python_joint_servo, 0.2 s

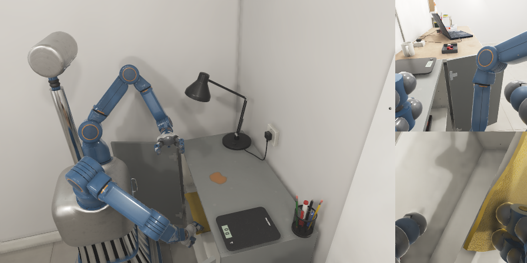R joints 45 101 16 81 -43 -27 -50, 468 -119 439, 59 41 -69, 57 39 72, 64, tips 0 -44 116, 15 42 118, -15 42 118. L joints 4 37 0 123 75 69 -68, 391 -25 968, -3 -100 -8, -100 3 0, 82, tips 0 53 116, 15 -51 117, -15 -51 117. Torso joints 90. Camera 274 -1136 1760, 19 82 -53, 97 -24 -4
right.servo_j([0.790, 1.765, 0.283, 1.419, -0.745, -0.465, -0.875])
right.gripper.move(0.064)
right.move_thumb(0.000, -0.044, 0.116)
right.move_index(0.015, 0.042, 0.118)
right.move_middle(-0.015, 0.042, 0.118)
left.servo_j([0.077, 0.640, 0.001, 2.145, 1.309, 1.208, -1.179])
left.gripper.move(0.082)
left.move_thumb(0.000, 0.053, 0.116)
left.move_index(0.015, -0.051, 0.117)
left.move_middle(-0.015, -0.051, 0.117)
torso.move(0.090)

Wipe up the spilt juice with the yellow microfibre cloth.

right.servo_j([0.780, 1.741, 0.275, 1.450, -0.719, -0.476, -0.884])
right.gripper.move(0.061)
right.move_index(0.015, 0.041, 0.118)
right.move_middle(-0.015, 0.039, 0.117)
